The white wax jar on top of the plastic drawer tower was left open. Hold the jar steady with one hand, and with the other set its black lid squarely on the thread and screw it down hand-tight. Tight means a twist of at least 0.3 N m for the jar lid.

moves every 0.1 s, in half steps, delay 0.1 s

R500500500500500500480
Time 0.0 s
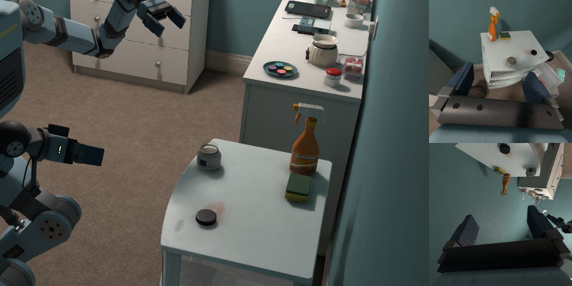C531 R448692541578543546439535571094e346742490 L483682709573541446441499419094e414736792

R507506505496500502500 L501506493
R520512515491498504500 L503518483
R544528532481494511500 L507538468
R569544551469488519500 L510560446500502500500
R582554560463486524500 L515574433501504502500
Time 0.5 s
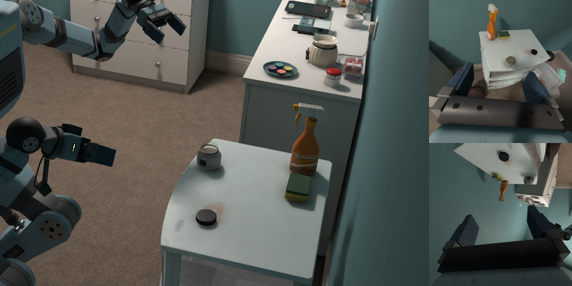C531 R455697546573553543434539564092e352740491 L484688703573542446441499420094e414738790

R583556562462484527500e618474539 L516576432
R583556562464482526500e616476549 L516572432500502500500
R584556560464482526500e610472554 L518572431500502500500
R583556558466482527500 L523572432500504500500
R583558558467480529500 L524570431
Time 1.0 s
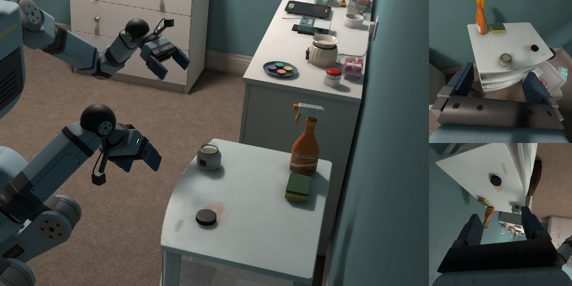C531 R480714564547584528414536536074e389730505 L489711682571542444438499421094e417753775

R584560555469478528500 L527568432503502501500
R585560552472476529500 L532566433503502501500
R583562549473476531500 L539564433500502500500
R584564546473476531500 L543562433500502500500
R576560534478478528500 L543554442500502500500
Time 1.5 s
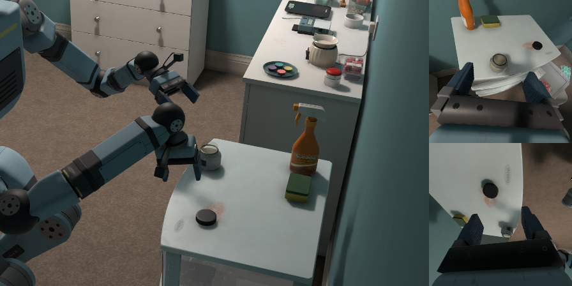C531 R504731578515598509401515507074e414718527 L499729663570543443437500423094e419763759

R562552523483482524500 L538540455500502500500
R542538513488488517500 L530526470500502500500
R525526506494492510500 L520514482
R513514500497494504500 L511508490
R504506500498498501500
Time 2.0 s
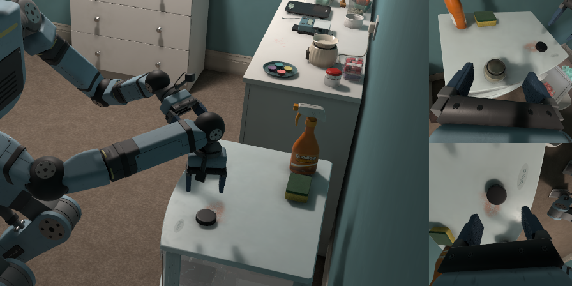C531 R514740582500600500400500495074e423712542 L506736655569543442436500423094e422765752

hold
R500500500
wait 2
R500502500 L500502500
R502518499 L507516497496500497500
R505536497e497520508 L516536492495500494500
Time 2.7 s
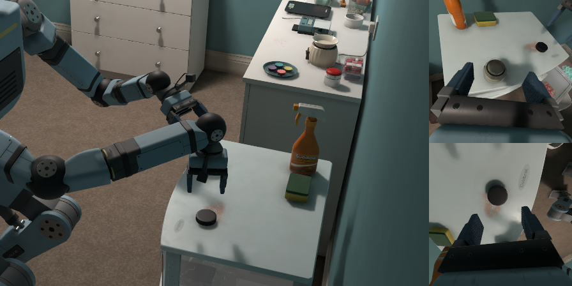C531 R514741582500600500400500495074e423711543 L507736655569543442436500423094e422765751

R507560497 L526558485490500489500
R506574495 L533568480488500484500
R506572495 L533566477488500484500
R504562498 L530554479489500487500
R502542499 L524536484491500491500
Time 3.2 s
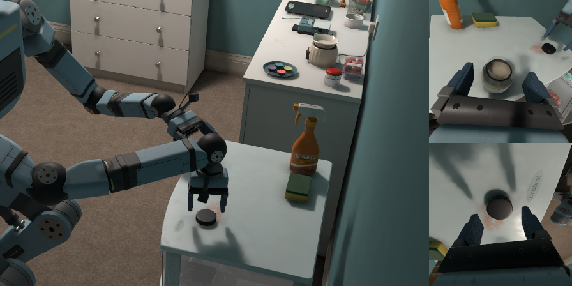C531 R516757580500600500400500495074e422718545 L514751651573530439436500424094e415771747

R500526500 L516520488
R500512500 L508508494499500498500
hold
hold
R500498500500500500468 L500500500500500500466
L500500500
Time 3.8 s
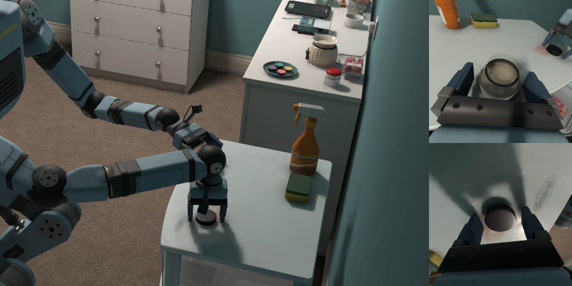C531 R516763580500600500400500495074e422720547 L518757648574524438436500424094e415773744

R500500500
hold
hold
hold
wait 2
R500482500500498500500
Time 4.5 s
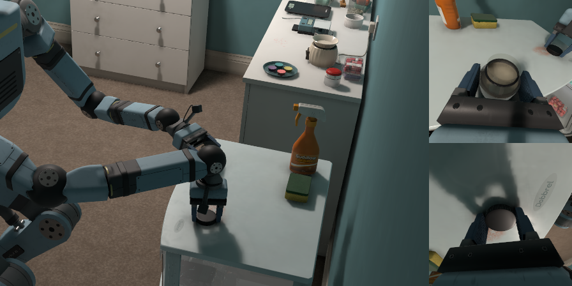C531 R516763580500600500400500495054e422720547 L518757648574524438436500424071e415773744

R501460502500494500500
R501434515500488500500
R499420536500486500500e513472514
R501428562500486500500
R500452584500484500500
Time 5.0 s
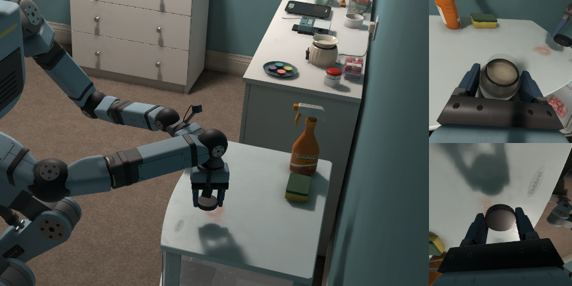C531 R516748586500600500401500486054e425714549 L518757648574524438436500424071e414773744

R500470598500484500500
R502480601500484500500
R502486601500484500500
R501492604500484500500
R501496604500484500500
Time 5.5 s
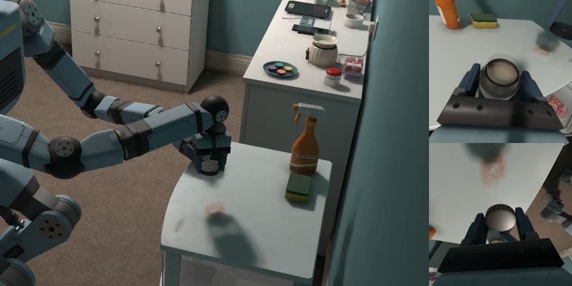C531 R516741610500600500404500472054e429709563 L518757648574524438436500424071e414773744

R500498602502486499500
R500502602502484499500
R503504598500484500500
R501504586500488500500
R501508566499490498500
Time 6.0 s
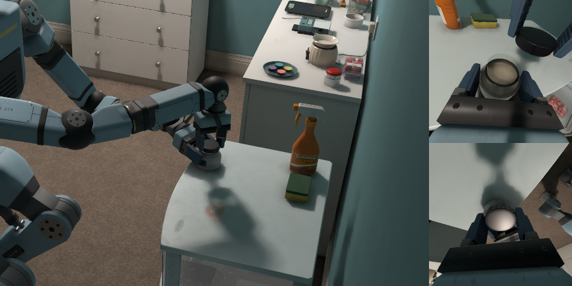C531 R517741638500600500409500458054e431702588 L518757648574524438436500424071e414773744

R499512540500492500500
R500510522e496480524
R502506508e500482504
Re501496497 Le500498500
Le498492501
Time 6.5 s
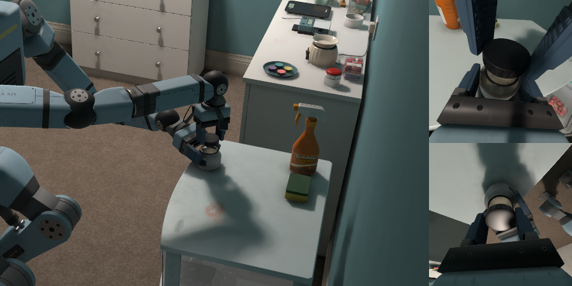C531 R517744649500600500412500453054e430697600 L518757648574524438436500424071e415774744

hold
hold
hold
hold
hold
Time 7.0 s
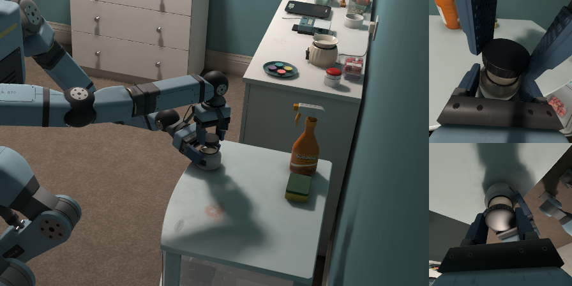C531 R517744649500600500412500453054e429696600 L518757648574524438436500424071e415773744

hold
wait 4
R499512498500500500504
R500522496
R501522497
R502516499
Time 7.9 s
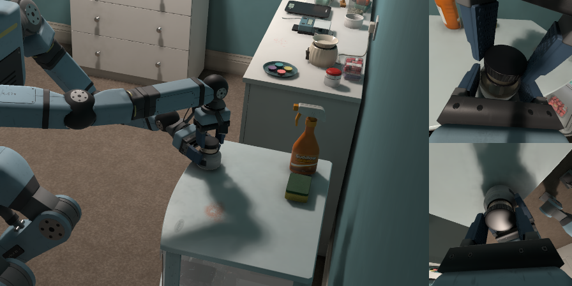C531 R517747648500600500412500453054e429698600 L518757648574524438436500424071e415773744

R500510500
R498506501499504498500
R500504500500520500500
R500504500500544500500
R500504500500572500500
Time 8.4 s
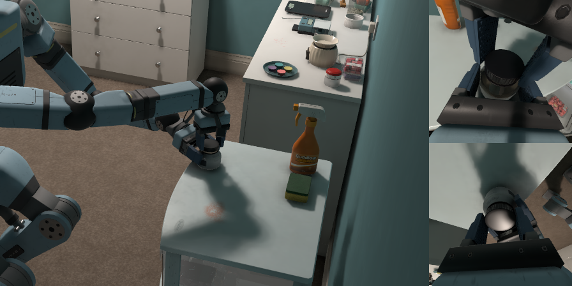C531 R517749648500600500405500469054e429699600 L518757648574525437435500424071e415773744

R500504500500590500500
R500504500500600500500
R500504500500602500500
R500504500500602500500
R500504500500602500500e502496499
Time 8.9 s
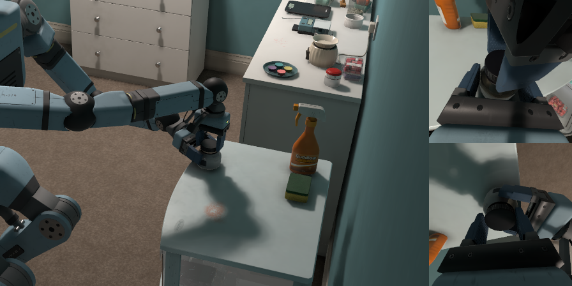C531 R517749648500600500412500548054e429699600 L518757648574525438435500424071e415773744

R500504500500602500500
R500504500500602500500
R500504500500600500500
R500504500500600500500
R500504500500602500500
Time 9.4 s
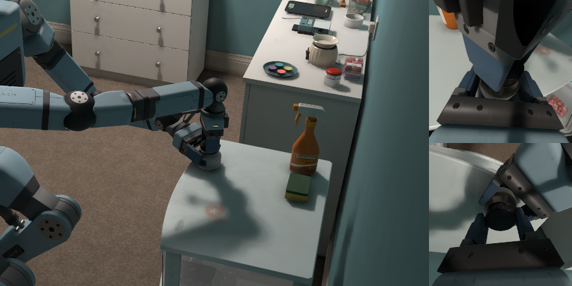C531 R517749648501600500489500599054e429699599 L518757648574525438435501424071e415773744

R500504500501602502500
R500504500501602502500
R500504500500602500500
R500504500500602500500
R500504500500602500500
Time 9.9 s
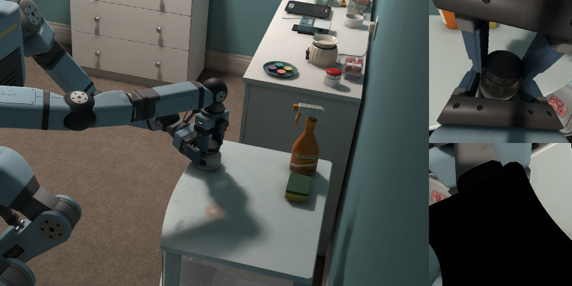C531 R517749648500600500575500566054e429699600 L518757648574525438435501424071e415773744

R501504502500602500500
R500504500502602499500e503496496
R500504500502602499500
R500504500502596499500
R501504502500572500500
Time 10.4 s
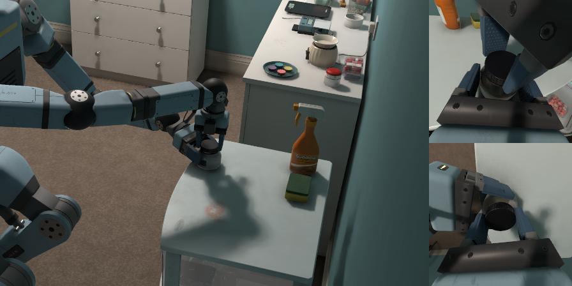C531 R517749648500600500595500468054e429698600 L518757648574525438435501424071e414772744

R501504502500544500510
R501504502502522499507
hold
hold
R498498501500496500500
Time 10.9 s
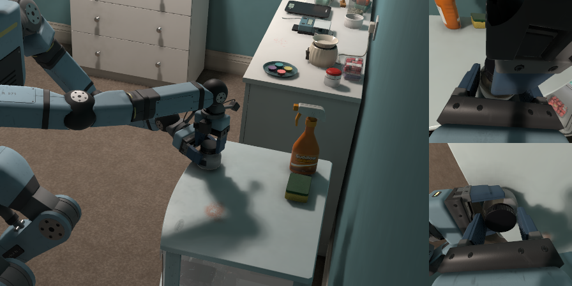C531 R517750648500600500586500448061e429698600 L518757648574525438436500424071e414772744

R500496500500484500500
R500496500500466500500
R500498500500446500500
R500498500500430500500
R500498500500424500500
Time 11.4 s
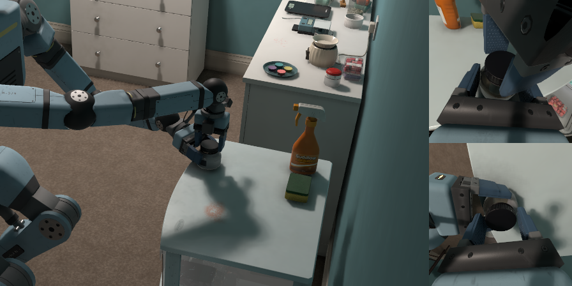C531 R517749648500600500598500479061e429698600 L518757648574525438436500424071e414772744

R500500500500426500500
R500502500500442500500
R500502500500462500494
R500500500500480500500
R500500500500494500494
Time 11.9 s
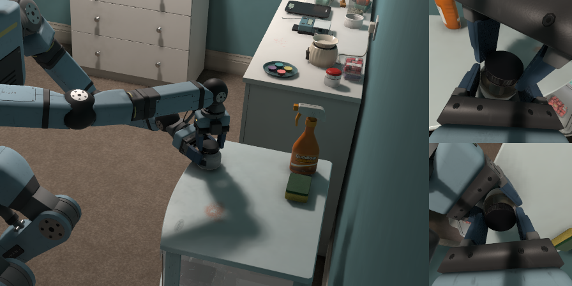C531 R517749648500600500595500532055e429698600 L518757648574525438436500423071e414772744

hold
R500500500500502500500
R500500500500516500504
R500500500500534500500
R500500500500554500500
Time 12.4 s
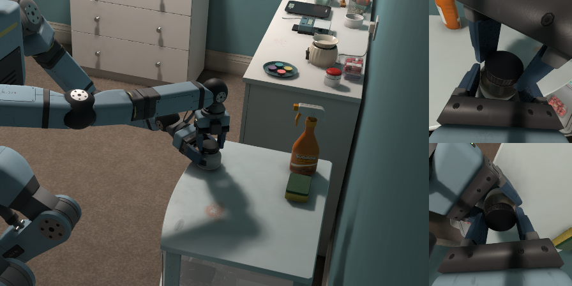C531 R517749648500600500597500524054e429698600 L518757648574525437435500424071e414772744

R500500500500568500500
R500500500500570500500
R500500500500566500500
R500500500500554500500
R500500500500544500500
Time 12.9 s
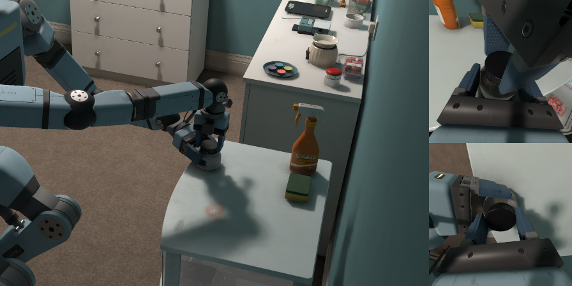C531 R517749648500600500594500465055e429698599 L517757648572525435433500426071e416771746

R502500499500536500500
R501500497500526500504
hold
hold
hold
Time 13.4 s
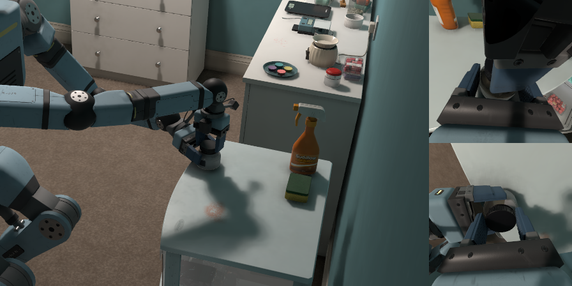C531 R517749648501600500587500450055e429698599 L517757648572525436433501425071e416771746

hold
hold
R499500498498504501510 L502500504498494501523
R499500498498504501507
hold
hold
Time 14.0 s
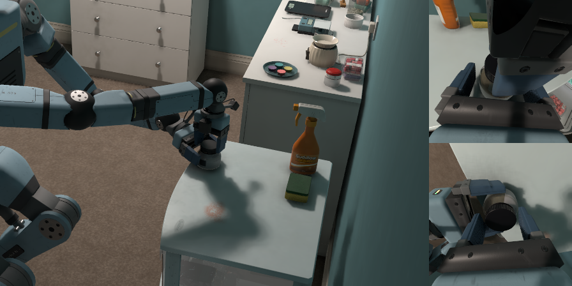C531 R517749648500600500586500449065e429698600 L517757648574525437435500424094e415772744

R500494500 L494498505
R500480500502500499500 L478496519
R500464500503496496500 L461488534504500503500
R500450500503490492500 L445480546508500507500
R496442497505486487533 L436472553511500513500e482488564
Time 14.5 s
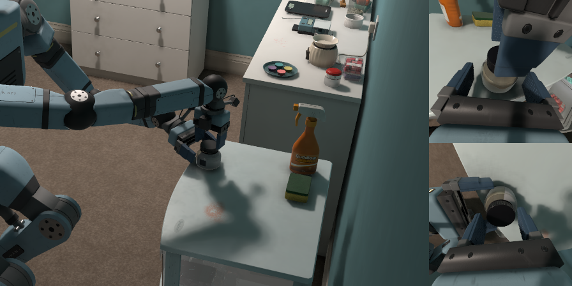C531 R517745648501600501586499450062e430697597 L513756652574526438435500424094e411773748

R488442494507482481500 L436466553515500517500
R480448490505478478500 L448466545515500517500
R467458487506474475500 L465474530511500513500
R457472485504470471500 L483486515506500508500
R454484482502468468500 L495494504
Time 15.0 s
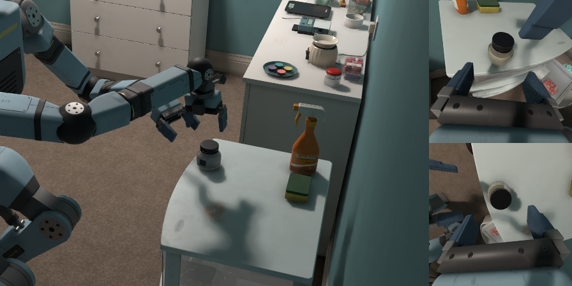C531 R512730646520598507593484466094e432694573 L498747665569542442436500423094e408768763

R459492484501472471500 L500498500
R471496490501480479500
R484500494501490488500
R495502498500496496500
hold
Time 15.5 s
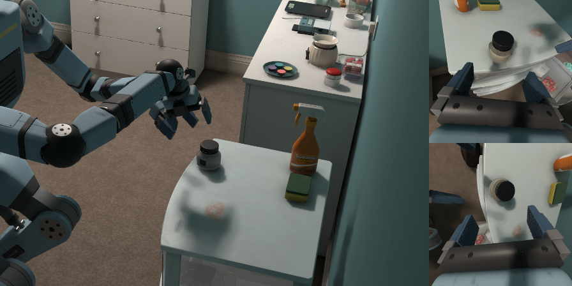C531 R503728643540591515591462486094e429696553 L497747665569544442436500423094e409767763

hold
hold
hold
hold
hold
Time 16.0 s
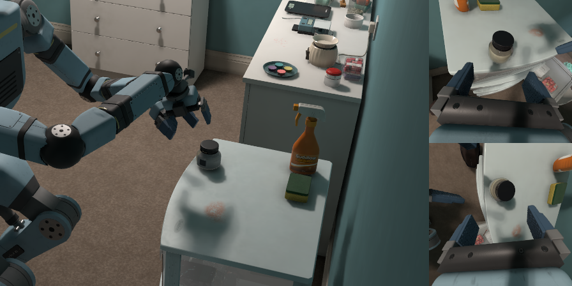C531 R503728643540591515592462487094e429696553 L497747665569544442436500423094e409767763

hold
hold
hold
hold
hold
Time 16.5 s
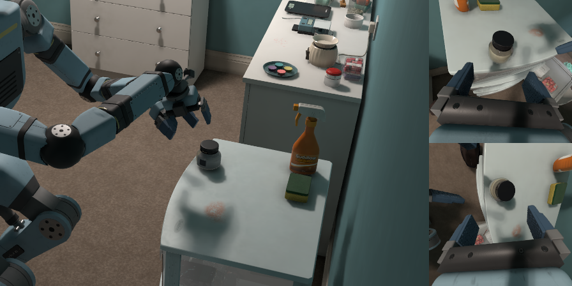C531 R503728643540591515592462487094e429696553 L497747665569544442436500423094e409767763

done
